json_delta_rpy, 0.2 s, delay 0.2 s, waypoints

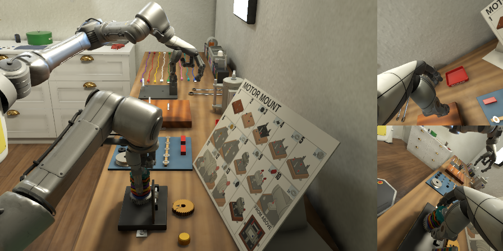R 571 -47 77, -1 2 -100, -19 98 3, 57, tips 13 14 134, 26 87 136, 7 88 135, -11 44 66. L 623 418 205, 2 0 -100, -94 -33 -2, 63, tips 12 -11 134, 26 -90 135, 7 -91 135, -11 -43 71. Base. Camera 774 -746 536, -11 91 -40, 99 13 2

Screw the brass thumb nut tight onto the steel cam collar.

{"right": {"position": {"x": 2.4, "y": -2.0, "z": 54.3}, "rotation": {"roll": -0.1, "pitch": -0.1, "yaw": -0.9}, "grip": 0.56, "thumb": {"thumb_x": -0.2, "thumb_y": -0.2, "thumb_z": 0.0}, "index": {"index_x": 0.0, "index_y": -0.1, "index_z": 0.0}, "middle": {"middle_x": 0.0, "middle_y": 0.4, "middle_z": 0.0}, "ring": {"ring_x": 0.0, "ring_y": -1.0, "ring_z": 5.0}}, "left": {"position": {"x": -0.6, "y": 0.1, "z": 0.4}, "rotation": {"roll": 0.1, "pitch": 0.0, "yaw": 0.0}, "grip": 0.62, "thumb": {"thumb_x": -0.1, "thumb_y": -0.3, "thumb_z": 0.0}, "index": {"index_x": 0.0, "index_y": 0.2, "index_z": 0.0}, "middle": {"middle_x": 0.0, "middle_y": -0.7, "middle_z": 0.0}, "ring": {"ring_x": 0.0, "ring_y": -0.3, "ring_z": -0.7}}, "base": {"forward": -0.1, "left": 0.0, "turn_left": 0.0}}
